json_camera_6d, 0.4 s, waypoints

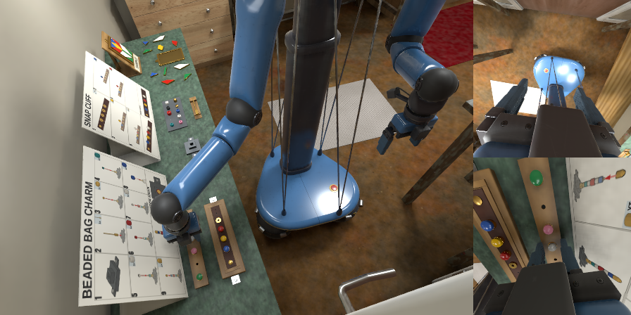R -139 246 812, 11 56 82, -95 30 -8, 33. L 475 -38 786, 11 56 82, -97 24 -4, 94. Base. Camera 817, -11 -56 -82
{"right": {"position": [-0.139, 0.246, 0.812], "rotation": [0.287, 0.773, -0.565, -0.952, 0.296, -0.078], "gripper": 0.033}, "left": {"position": [0.475, -0.038, 0.786], "rotation": [0.222, 0.789, -0.572, -0.969, 0.244, -0.039], "gripper": 0.094}, "base": [0.000, 0.000, 0.000]}

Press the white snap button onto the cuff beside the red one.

{"right": {"position": [-0.139, 0.247, 0.814], "rotation": [0.287, 0.772, -0.567, -0.952, 0.295, -0.080], "gripper": 0.008}, "left": {"position": [0.476, -0.038, 0.786], "rotation": [0.222, 0.789, -0.572, -0.969, 0.244, -0.040], "gripper": 0.094}, "base": [0.000, 0.000, 0.000]}
